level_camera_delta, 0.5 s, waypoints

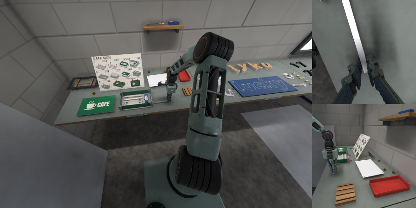R 108 667 597, 0 100 0, -15 0 99, 13. Base. Head -8 50. Camera 691, 0 77 64, 100 0 0

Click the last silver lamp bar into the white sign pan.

R467413497510500502487 B500500500
